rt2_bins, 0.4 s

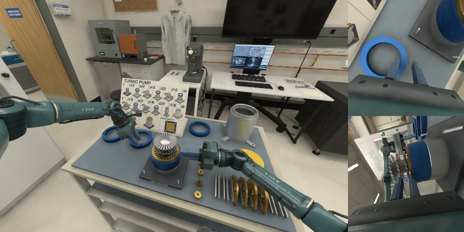R 463 52 132, -6 100 1, 1 1 -100, 15. L 549 293 63, 6 -38 -92, -97 -23 3, 32. Base. Head 11 34. Camera 116 18 547, 81 16 -57, 20 -98 0

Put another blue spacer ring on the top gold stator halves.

0 127 123 128 128 128 128 219 130 130 126 137 125 119 180 128 128 128 128 128
